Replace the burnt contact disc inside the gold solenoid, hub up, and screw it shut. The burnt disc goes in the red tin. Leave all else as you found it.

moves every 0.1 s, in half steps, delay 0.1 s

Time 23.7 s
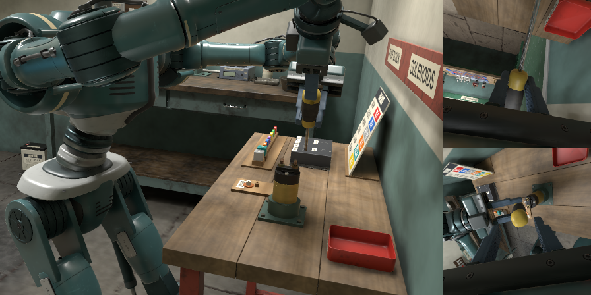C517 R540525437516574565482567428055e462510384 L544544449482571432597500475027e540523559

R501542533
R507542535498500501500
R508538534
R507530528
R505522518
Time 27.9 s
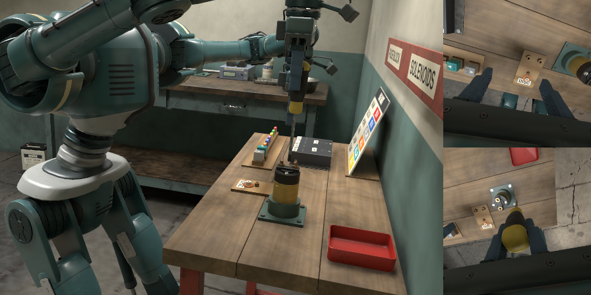C517 R536530455500600500475500403029e475490413 L547561518498600499479498402078e528522588

L500504509
hold
hold
hold
R499500503500534500500
R500502504500570500500
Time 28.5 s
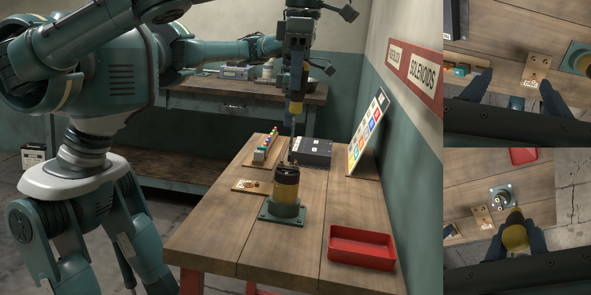C517 R536531455500600500475500403029e476490413 L547562520500600501474500403078e527523590

R499502507500596500500
R500504509502610499500e495482507
R501504511502616499500e492478511
R501502511500618500500
R501502511501620502500
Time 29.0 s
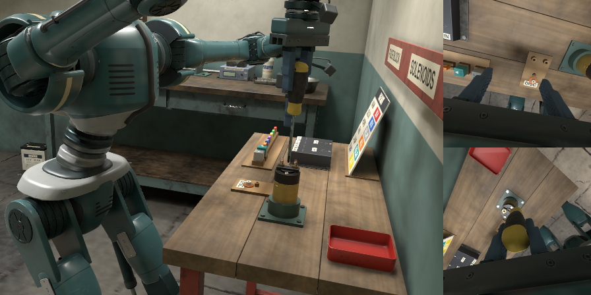C517 R536532457500600500412500453029e474487415 L547561520500600500474500403078e527523590

R501504511500618500500
R503504510500618500500
R501504511500618500500e492478520
R503502510502616499500e492476520
R503502510502618499500e492478520
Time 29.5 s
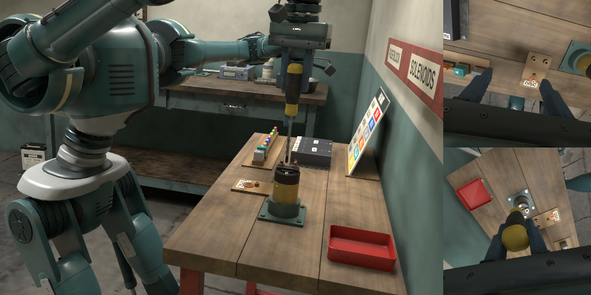C517 R536533460500600500416500554029e473483419 L547562520500600500474500403078e527523590

R503504510501620502500e493482522
R503504510501620502500e495482525
R503502510500618500500e492480524
R502502508500618500500e493482526
R502504508500618500500e493484526
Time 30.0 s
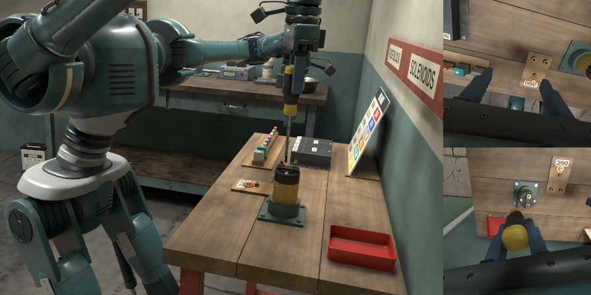C517 R537534462500600500506500600029e471477425 L547562520500600500474500403078e527523590

R503504510502618499500e492484529
R503504510503618501500
R502502508501614502500e500494518
R503502505501604502500e504500507
R503504505500590500500e503502501
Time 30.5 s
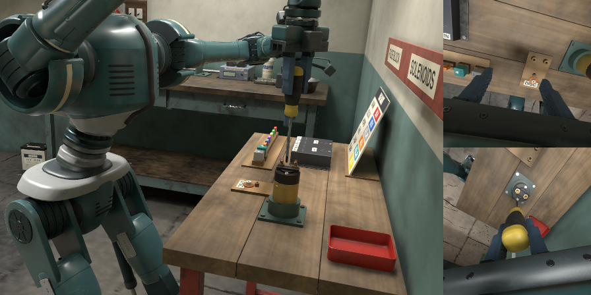C517 R538535464500600500590500544029e470474431 L547561520500600500474500403078e527523590

R500504504500570500500
R500502504501550502500
R501500502500526500500e502504499
R500498500
R499498498500502500500
